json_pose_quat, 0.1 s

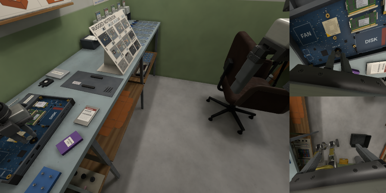R 305 -265 1140, 0 0 -100, 0 -100 0, 110. L 322 409 902, 0 0 -100, 77 -64 0, 19. Base. Camera 120 -2 1312, 69 -2 -72, -3 -100 0
{"right": {"position": [0.305, -0.265, 1.140], "rotation": [0.000, 1.000, -0.001, 0.001], "gripper": 0.110}, "left": {"position": [0.322, 0.409, 0.902], "rotation": [0.001, -0.905, -0.425, 0.000], "gripper": 0.019}, "base": [0.000, 0.000, 0.000]}

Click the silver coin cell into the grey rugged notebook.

{"left": {"position": [0.322, 0.409, 0.893], "gripper": 0.016}}
